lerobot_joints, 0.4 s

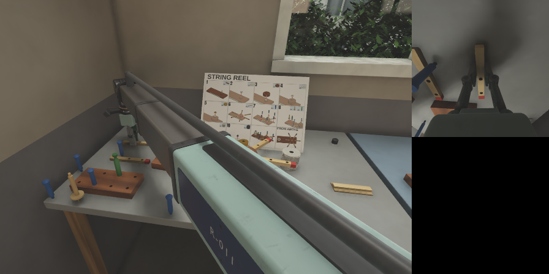R joints 53 86 233 235 0 -86 -55, 609 -737 17, 0 0 -100, 4 -100 0, 15. Torso joints 558. Base. Camera 192 23 494, 13 -86 -49, -99 -15 0
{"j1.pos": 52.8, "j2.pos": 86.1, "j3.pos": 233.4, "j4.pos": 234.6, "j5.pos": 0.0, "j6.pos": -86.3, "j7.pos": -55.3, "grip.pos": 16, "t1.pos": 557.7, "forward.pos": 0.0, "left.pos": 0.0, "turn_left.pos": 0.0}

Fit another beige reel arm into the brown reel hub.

{"j1.pos": 52.9, "j2.pos": 87.1, "j3.pos": 231.9, "j4.pos": 233.0, "j5.pos": 0.0, "j6.pos": -87.3, "j7.pos": -55.3, "grip.pos": 9, "t1.pos": 557.7, "forward.pos": -0.1, "left.pos": 0.0, "turn_left.pos": 0.0}
